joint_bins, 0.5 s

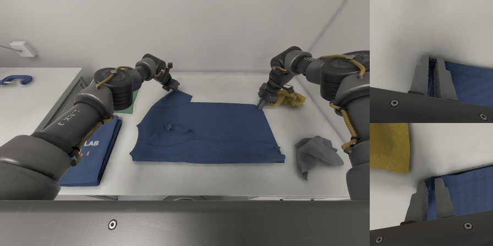R joints 90 28 -125 45 -64 24 23, 645 -431 774, 0 0 -100, -100 0 0, 12. L joints 80 -3 -105 24 -42 9 93, 786 64 777, 45 -28 -85, -54 -84 0, 10. Torso joints 666. Base. Head 0 55. Camera 121 1 1351, 57 0 -82, 0 -100 0

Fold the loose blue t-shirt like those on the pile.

128 130 129 131 128 126 129 21 128 131 131 135 128 124 128 22 128 128 128 128 128 128
